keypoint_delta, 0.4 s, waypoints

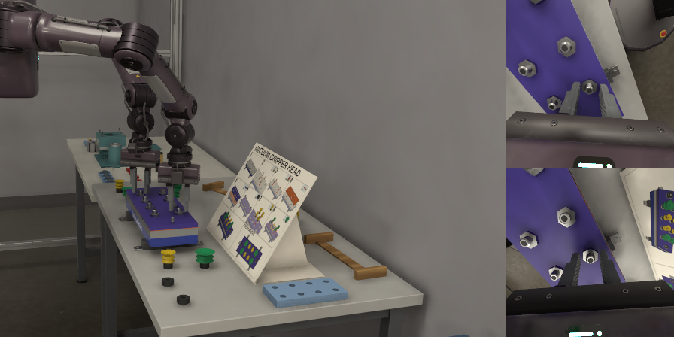R -185 535 1737, 0 100 1, 100 0 -6, 30. L -320 534 1904, 0 100 0, -98 0 20, 29. Base. Camera 640, 1 23 97, 100 -4 0

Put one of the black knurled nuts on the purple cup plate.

R500485499501500500501500500 L501486501495499501504499499 B500500500
